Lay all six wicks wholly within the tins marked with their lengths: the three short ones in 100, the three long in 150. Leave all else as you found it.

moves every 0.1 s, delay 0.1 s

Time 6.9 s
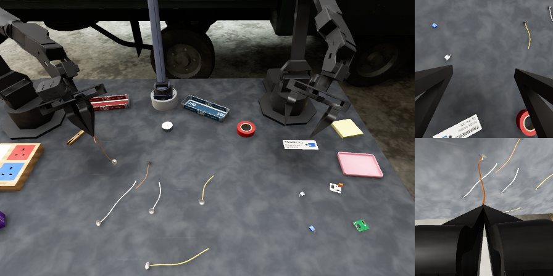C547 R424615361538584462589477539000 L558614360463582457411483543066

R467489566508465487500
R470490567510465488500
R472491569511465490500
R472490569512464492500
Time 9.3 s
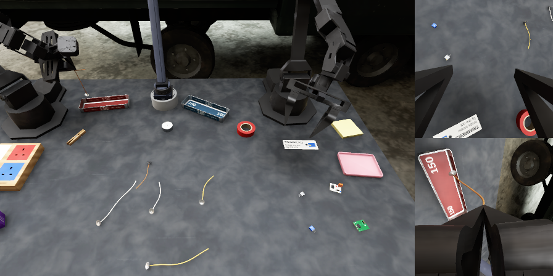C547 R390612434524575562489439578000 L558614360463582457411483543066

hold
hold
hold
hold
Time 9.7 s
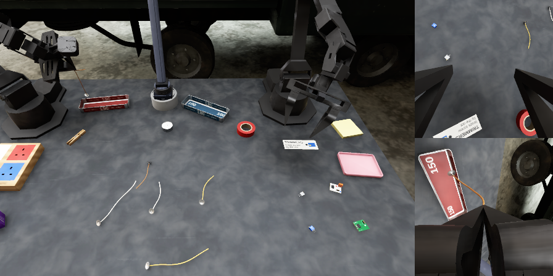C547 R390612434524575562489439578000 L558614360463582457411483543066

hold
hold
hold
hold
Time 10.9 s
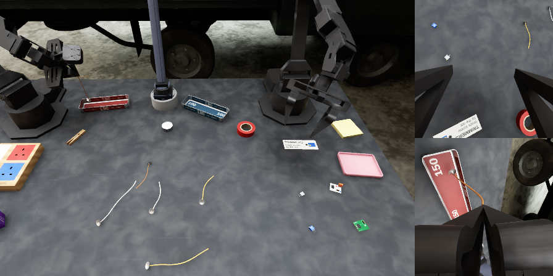C547 R392621433523576561493439579000 L558614360463582457411483543066

R531539505500505505500
R539533507500505504500
R542532509499504503500
R543532508
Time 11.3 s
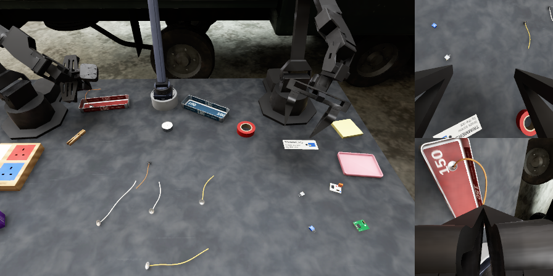C547 R400634434521577560501438579000 L558614360463582457411483543066

R539534507
R534534506
R527527504
R522517504
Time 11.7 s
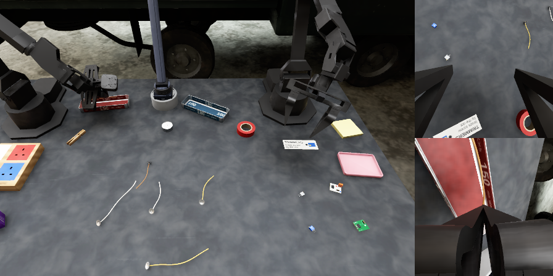C547 R410644436521578559502439579000 L558614360463582457411483543066

hold
hold
R508499501500500499500
hold
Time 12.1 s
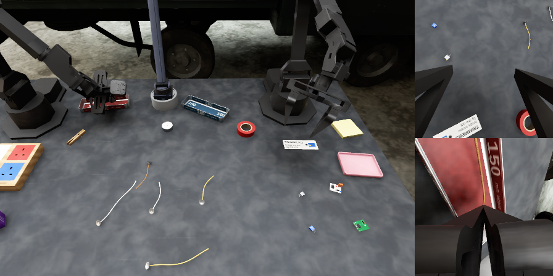C547 R413648437521578559503439579000 L558614360463582457411483543066

R506498500
hold
R505498500500500499514
hold
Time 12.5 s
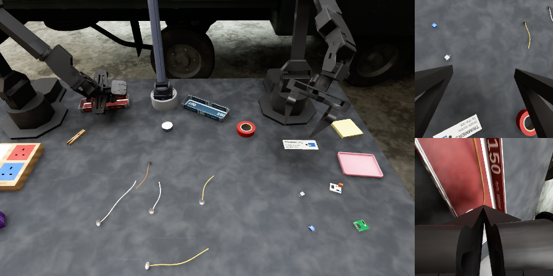C547 R414648437520578559503439579000 L558614360463582457411483543066

hold
hold
R504497500
hold
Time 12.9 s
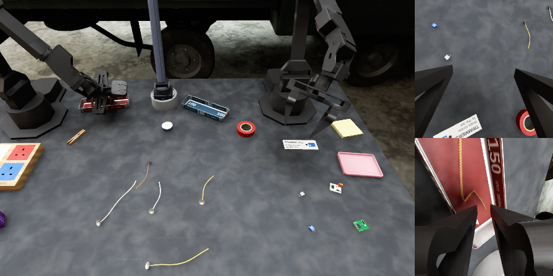C547 R414648437520578559503439579014 L558614360463582457411483543066

hold
hold
hold
hold
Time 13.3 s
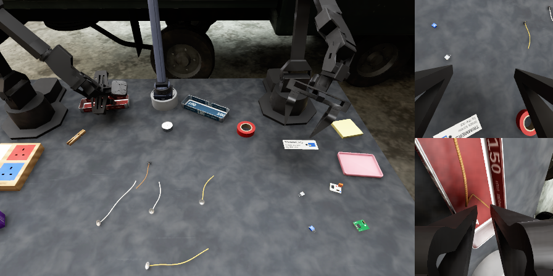C547 R414648437520578559503439579014 L558614360463582457411483543066

hold
hold
hold
hold
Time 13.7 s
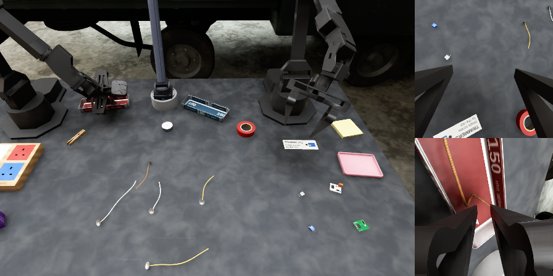C547 R414648437520578559503439579014 L558614360463582457411483543066

hold
hold
hold
hold
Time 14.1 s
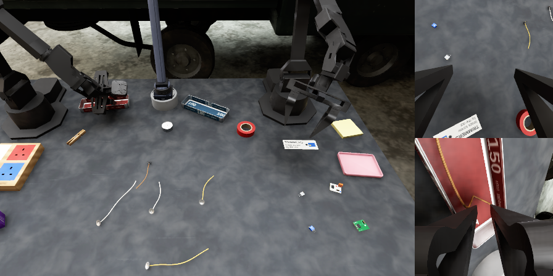C547 R414648437520578559503439579014 L558614360463582457411483543066

hold
hold
hold
hold
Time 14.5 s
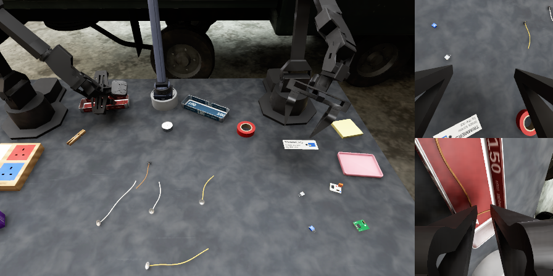C547 R414648437520578559503439579014 L558614360463582457411483543066

hold
hold
hold
hold
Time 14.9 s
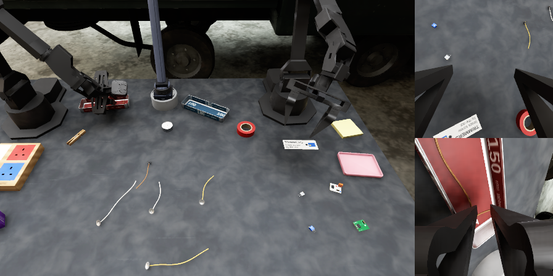C547 R414648437520578559503439579014 L558614360463582457411483543066

hold
hold
hold
hold
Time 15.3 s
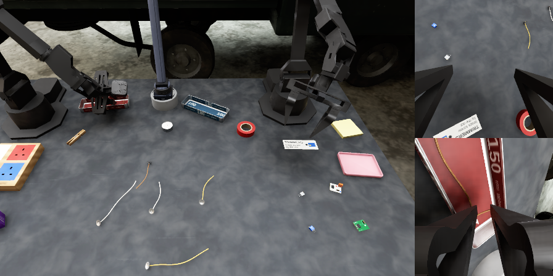C547 R414648437520578559503439579014 L558614360463582457411483543066

hold
hold
hold
hold
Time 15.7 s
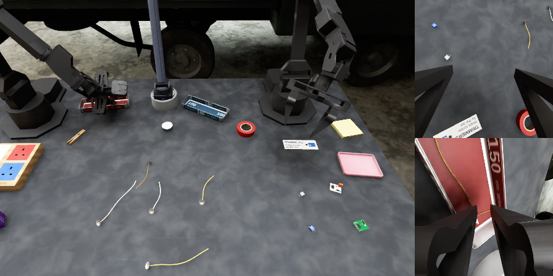C547 R414648437520578559503439579014 L558614360463582457411483543066

hold
hold
hold
hold
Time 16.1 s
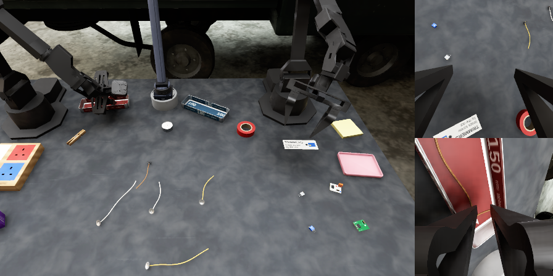C547 R414648437520578559503439579014 L558614360463582457411483543066

hold
hold
hold
R504481498500500497500
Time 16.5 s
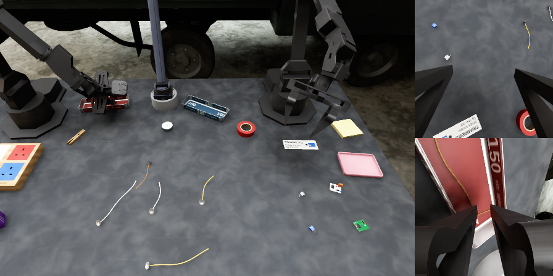C547 R414648437520578559503439579014 L558614360463582457411483543066

R505465494499499495512
R510453479497496491500
R516451463494493486500
R520463447492490485500
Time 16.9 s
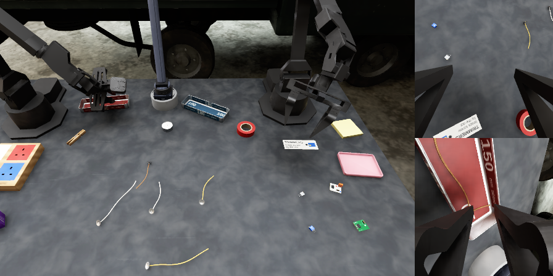C547 R414643436520578559502439579026 L558614360463582457411483543066

R522475437491488485500
R523484430491488485500
R523492425491488486500
R522495424491488487500
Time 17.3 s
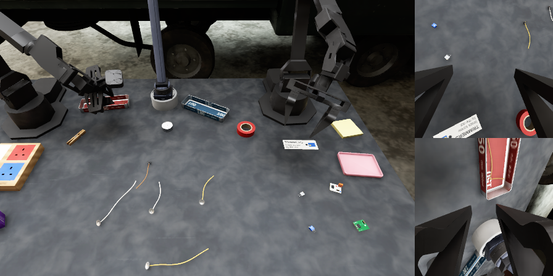C547 R421634416525580555480449583026 L558614360463582457411483543066

R522496424490488487500
R521496424490488487500
R521497423489488487500
R520497422489488487500
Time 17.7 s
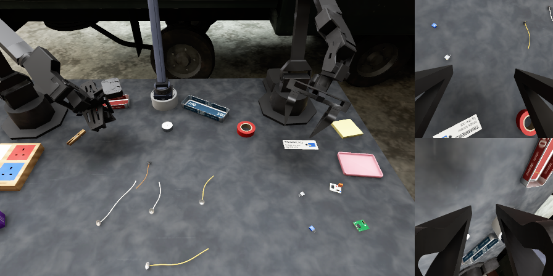C547 R426634397529581551464460584026 L558614360463582457411483543066

R520496423488487487500
R520495424488487488500
R520495425488487488500
R521499425488487489500
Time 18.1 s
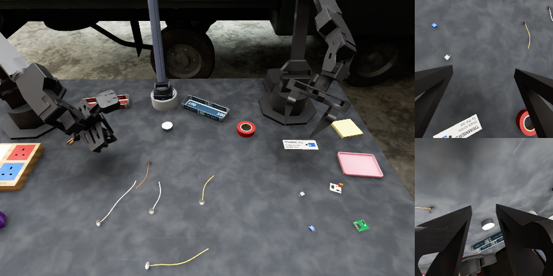C547 R432634374533583546448476582026 L558614360463582457411483543066

R521504425488487489500
R520510430489488491500
R517515437490489492500
R513515451492491494500
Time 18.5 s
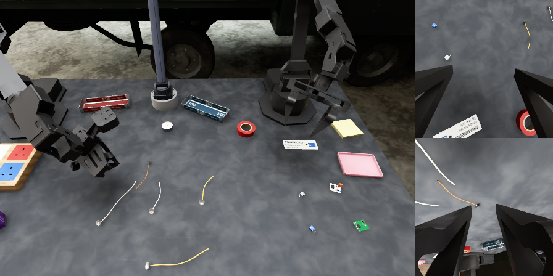C547 R439636349536584540433493574026 L558614360463582457411483543066

R509511465494494495500
R506504478
hold
R502496493
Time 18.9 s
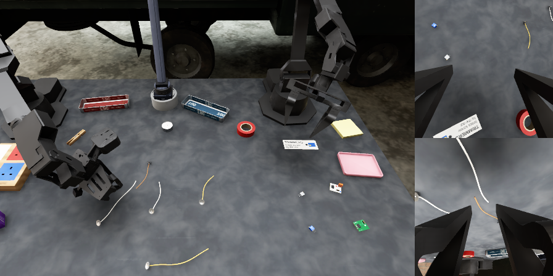C547 R442641339537585538428500570026 L558614360463582457411483543066

hold
R502495497
R504501502
R506509508500500499500
R509519512501500499500
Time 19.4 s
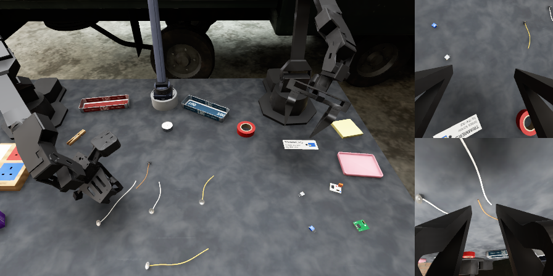C547 R442642339537585538428500570026 L558614360463582457411483543066

R512525514
R511523511501500499500
R508517507
R505511504
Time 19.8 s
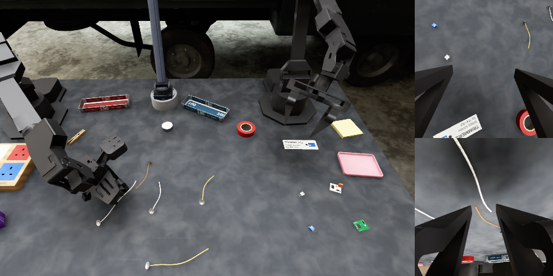C547 R444649342537585539428499570026 L558614360463582457411483543066

R504507502
R503506501
R503505501
hold
